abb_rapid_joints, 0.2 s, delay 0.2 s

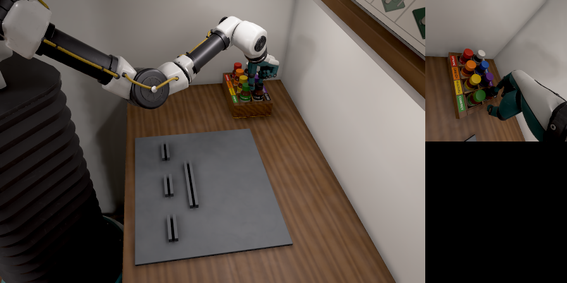R joints 36 31 69 31 -71 -8, 579 -474 126, -1 0 -100, 100 -5 -1, 21, tips 15 21 124, 15 71 124, 6 43 74, -10 40 66, -21 39 60. Torso joints 447. Base. Camera -311 -866 735, 63 39 -67, 55 -84 3
MoveAbsJ [35.5,30.9,68.8,31.0,-70.9,-8.4], vmax, fine, tool0;
g_MoveTo 21.2;
Set_thumb [15.1,20.7,124.3];
Set_index [15.3,70.6,124.2];
Set_middle [6.2,43.1,74.3];
Set_ring [-9.8,40.3,66.1];
Set_little [-21.2,38.7,59.6];
Set_torso [446.8];
Set_base [0.0,0.0,0.0];

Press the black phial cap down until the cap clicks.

MoveAbsJ [36.1,30.0,64.9,30.2,-70.6,-9.9], vmax, fine, tool0;
g_MoveTo 22.4;
Set_thumb [14.9,20.7,124.3];
Set_index [14.4,74.0,126.0];
Set_middle [6.1,43.1,74.6];
Set_ring [-9.8,40.2,66.1];
Set_little [-21.0,38.8,59.1];
